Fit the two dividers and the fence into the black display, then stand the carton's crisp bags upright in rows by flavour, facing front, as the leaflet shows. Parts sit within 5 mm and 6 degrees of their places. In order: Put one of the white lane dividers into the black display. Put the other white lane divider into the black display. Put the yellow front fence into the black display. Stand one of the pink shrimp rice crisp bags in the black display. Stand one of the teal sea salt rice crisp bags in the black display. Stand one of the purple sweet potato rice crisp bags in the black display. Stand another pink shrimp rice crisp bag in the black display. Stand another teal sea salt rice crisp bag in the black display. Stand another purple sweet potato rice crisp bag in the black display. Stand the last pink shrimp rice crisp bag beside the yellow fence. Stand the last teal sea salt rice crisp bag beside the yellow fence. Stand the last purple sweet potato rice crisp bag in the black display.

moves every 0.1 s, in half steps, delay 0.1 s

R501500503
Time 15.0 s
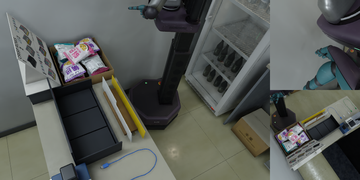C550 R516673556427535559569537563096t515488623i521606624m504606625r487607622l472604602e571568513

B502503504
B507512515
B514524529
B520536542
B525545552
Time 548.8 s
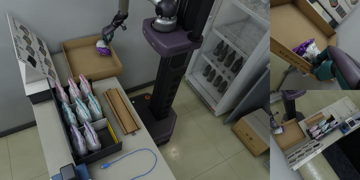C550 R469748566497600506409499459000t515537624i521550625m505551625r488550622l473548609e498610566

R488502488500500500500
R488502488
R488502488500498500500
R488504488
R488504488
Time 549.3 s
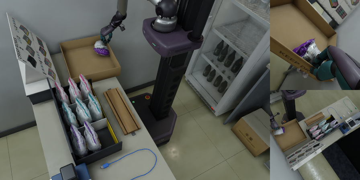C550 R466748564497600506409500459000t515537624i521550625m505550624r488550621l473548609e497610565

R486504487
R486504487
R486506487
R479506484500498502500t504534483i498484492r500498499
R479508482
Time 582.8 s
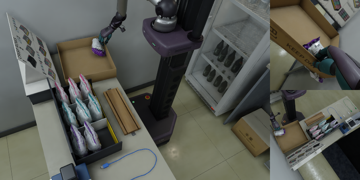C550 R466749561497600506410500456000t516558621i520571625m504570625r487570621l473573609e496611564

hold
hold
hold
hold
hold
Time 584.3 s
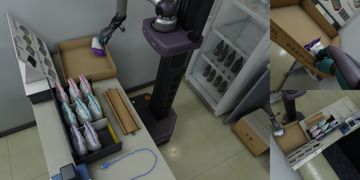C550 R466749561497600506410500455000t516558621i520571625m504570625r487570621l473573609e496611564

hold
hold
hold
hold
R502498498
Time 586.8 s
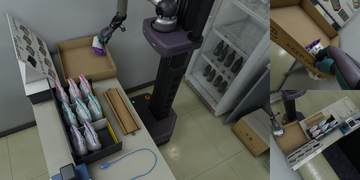C550 R467749561496600506410499456000t516558621i520571625m504570625r487569621l473573609e497610564

hold
hold
hold
hold
hold
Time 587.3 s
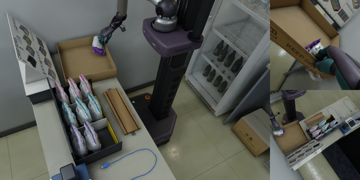C550 R467749561496600506410499456000t516558621i520571625m504570625r487569621l473573609e497610564

hold
hold
hold
hold
hold
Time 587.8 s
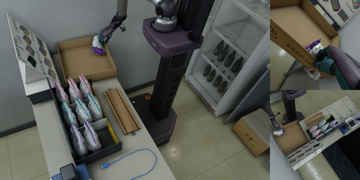C550 R467748561496600506410499456000t516558621i520571625m504570625r487569621l473573609e497610564

hold
hold
Rl500499500
hold
hold
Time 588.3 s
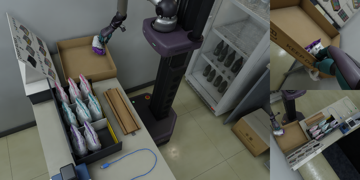C550 R467748561496600506410499455000t516558621i520571625m504570625r487569621l473573609e497610564

hold
Rl500498500
hold
hold
hold
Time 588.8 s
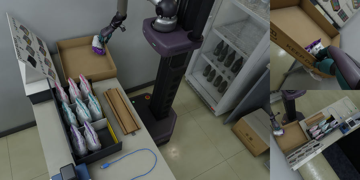C550 R467748562496600506410499455000t516558621i520571625m504570625r487569621l473571609e497610564

Rl500498500
hold
hold
hold
Rl500498500
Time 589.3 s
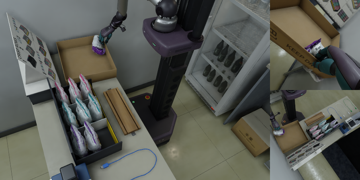C550 R467748561496600506410499455000t516558621i520571625m504570625r487569621l473569609e497610564

hold
hold
hold
hold
hold
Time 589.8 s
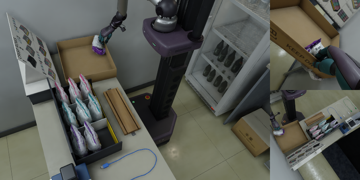C550 R467748562496600506410499455000t515558621i520571625m504570625r487569621l473568609e497610564

hold
hold
hold
hold
hold
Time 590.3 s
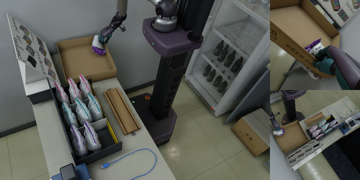C550 R467749561496600506410499455000t516558621i520571625m504570625r487569621l473568610e497610564

hold
hold
hold
hold
hold
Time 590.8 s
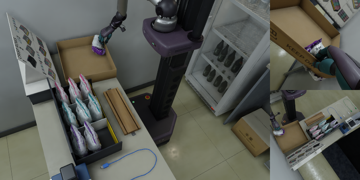C550 R466748561496600506411499455000t516558621i520571625m504570625r487569621l473568609e497610564

hold
hold
hold
hold
hold
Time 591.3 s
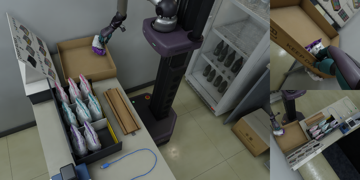C550 R467749561496600506410499455000t516557621i520571625m504570625r487569621l473568610e496610564

hold
hold
hold
hold
hold
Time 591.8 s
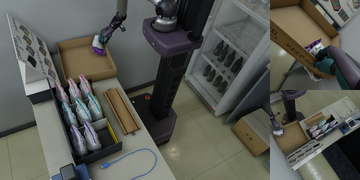C550 R467749562496600506410499455000t516557621i520571625m504570625r487569621l473568610e497610564

hold
hold
hold
hold
hold
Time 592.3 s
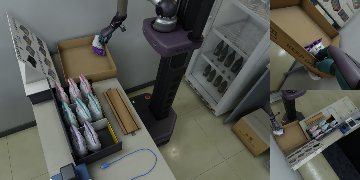C550 R467749561496600506411499455000t516557621i520571625m504570625r487569620l473568609e497610564

hold
hold
R500512498e503510507
R498518500i500484496l500500499
R500518500t502510494i500488498m500494499r500499500l500502500
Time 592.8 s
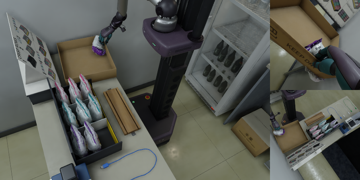C550 R467749561496600506411499455000t516557621i520571625m504570625r487569621l473568609e497610565

Rt500484502i501496500m500499500r500503501l500505500
R503512496t500466504i501502501m500503501r500505501l500507500
Rt500467503i501504501m500505501l500506500
Rt499473501i500505500m500506500r500505501l499506500
Rt499488500i500502500m500505501r500504501
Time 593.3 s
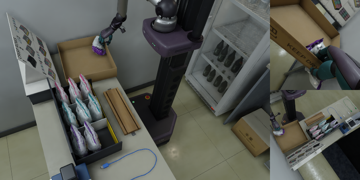C550 R467751562496600506410499456025t516531625i521572626m504570625r487572621l473574609e497612566

Rt500496500
Rm500503501l500502500
Rr500502500l500501500
Rr500501500
hold
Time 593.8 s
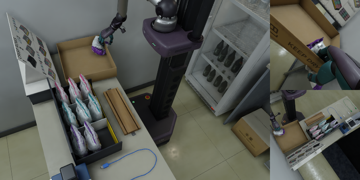C550 R467751561496600506410499456038t515520624i521574626m504573625r487575622l472578609e497612566

Rl500499500
Ri500499500
Rr500499500
Rl500499500
Rm500501500
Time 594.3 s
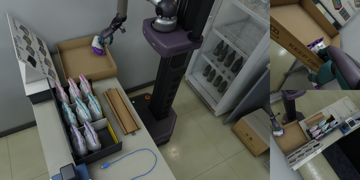C550 R467751561496600506410499456040t515520625i521575626m504574626r488575622l472577609e497612566

Ri500498499
Ri500498499
Ri500498499m501500500
R500498498m501500500
R500482498i500501501m500501500
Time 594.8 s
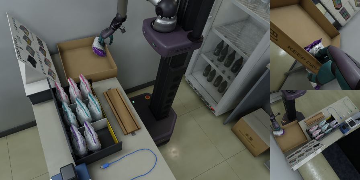C550 R467751561497600506410500456038t515520625i521572625m504574625r488573622l472576609e497612566

R498460498t500499500i500502501r500503500l500501500
R500448498498506502500
R506446501493514503500t500498500i500502500m499503500r500504500l500502500
R511460504489524506500m500501500
R515476507484532507500t500498500i500502500m500502500r500504500l500502500
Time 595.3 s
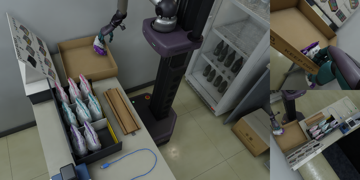C550 R467744561496600505409499459040t515519625i521574626m504575625r488575621l472577609e499606564

R517488507482536509500t500498500i500502500r500502500l500502500
R517492507480540511500t500497500i500503500m500502500l500503500
R517494505480540511500i500502500l500502500
R517494505480540511500t500497500i500502500m500502500r500502500l500502500
R517494505482540511500
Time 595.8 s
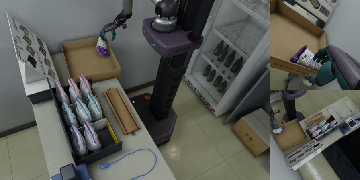C550 R470740563489599493402488485046t515516624i521578626m504578625r488578621l472580609e505605569

R517494505482540509500t500497500i500503500m500503500r500503500l500503500
R517494505482540509500t500498500i500502500m500502500l500502500
R517494505480540511500t500498500i500503500m500503500r500502500l500503500
R517498505480540511500
R515504505480540511500t500498500i500503500m500502500r500502500l500502500e537526531
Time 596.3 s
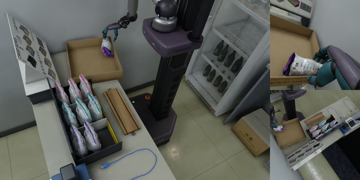C550 R472739563480597485403482513052t515513625i521580626m504580625r488581621l472583609e512608575

R514510503480540509500r500502500
R512516502482540509500t500497500i500502500m500502500r500503500l500502500
R510524502482540511500r500502500
R510530500482540511500t500497500i500502500m500503500r500502500l500502500
R508534499482540511500m500502500
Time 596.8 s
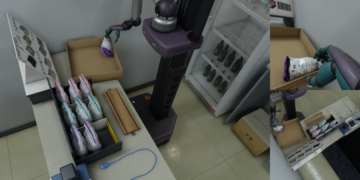C550 R475741564466592478414479547058t515510625i521583626m504583625r488584621l472586609e519615581

R508536499480540509500t500498500i500503500m500502500r500502500l500502500
R506538499480540509500i500502500
R506538499482540509500t500498500i500502500m500502500r500503500l500502500
R507538497482540511500t501498500m500502500r500502500e514564515
R504538499482540511500t503498500i500502500m500503500r500503500l500502499e499564506
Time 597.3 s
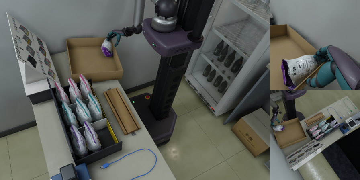C550 R476749565453585478434483573065t513506624i521586626m504586625r488587621l472589609e524629586

R505540497480542511500t506499500i500503499r499502500e497564504
R501542494480542509500t510500501i500503500m500503500r498502500
R499540494480540509500t515501502e498560500
R497534495484536507500t520501502i500502500r497500500e485552493
R497524495489528506500t523503503m499501501r494499500e479534492
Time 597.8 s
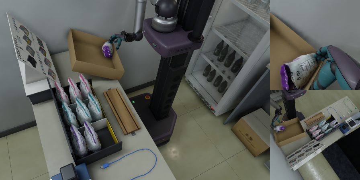C550 R477756565441579481457490590073t499502622i521590625m505590625r492591621l473588610e525641587

Rt522506503i500498500m499499500r494493500l500499500
Rt519513504i500492501m499496500
Rt519522503i499488501m499494500r494493500
Rt519523502i500489500m499494499r494493500l499502499
Rt519520503m499496500r494492500l499502499
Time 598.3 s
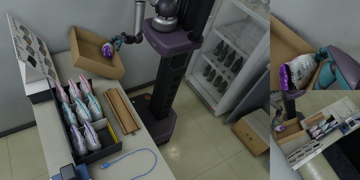C550 R478758565438576482464492593070t495503621i521586626m505588625r493591621l474584611e522644586

Rt520515503i500496499r494490500l499501498
Rt520511504m499498501r494488501l499500498
R492504499t520510503i500498500l499499498
Rt521509504i500499500m499499500
Rt521508504m499500500
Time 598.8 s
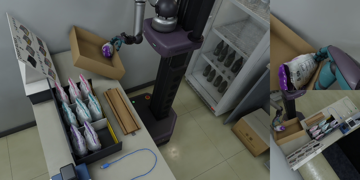C550 R478759565438576483465492593065t494504621i521583625m505584625r493591621l473582609e522645586

Rt521506504i500499500
Rt521506504i500500501m499501500r495502500
Rr495502500
Rt521506504
Rt521505504i500499500
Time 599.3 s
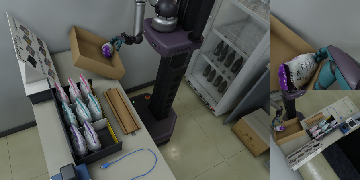C550 R478759565437576483465491593066t494503621i521586626m505583625r493594622l473582609e522645586

Rr494502500
hold
Rt521504504
Rr494502500
hold
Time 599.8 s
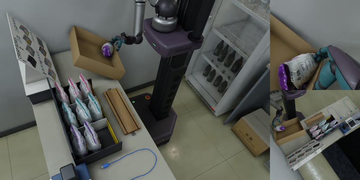C550 R478759565437576484465492593066t494504621i521586626m505584625r493595622l473582609e522645586

Rr494503500
Rr494502500
hold
Rm499501500r494503500
hold
